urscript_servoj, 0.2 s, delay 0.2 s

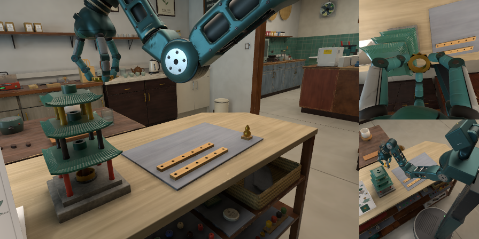R joints 5 46 101 20 -110 163, 585 -13 310, 0 -1 -100, -91 -42 1, 48, tips 0 -32 152, 28 16 152, -29 17 152. Torso joints 758. Base. Camera 164 429 360, 40 -87 -30, -91 -40 -4
servoj([0.0912, 0.8042, 1.7582, 0.3412, -1.9182, 2.8434])
rq_move(171)
set_thumb([0.000, -0.032, 0.152])
set_index([0.028, 0.016, 0.152])
set_middle([-0.029, 0.017, 0.152])
set_torso([0.758])
set_base([0.000, 0.000, 0.0000])

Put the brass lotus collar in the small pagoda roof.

servoj([-0.0547, 0.9125, 1.6019, 0.3231, -1.8660, 2.8480])
rq_move(197)
set_thumb([0.000, -0.019, 0.148])
set_index([0.011, 0.007, 0.146])
set_middle([-0.012, 0.007, 0.146])
set_base([0.000, 0.000, -0.0002])
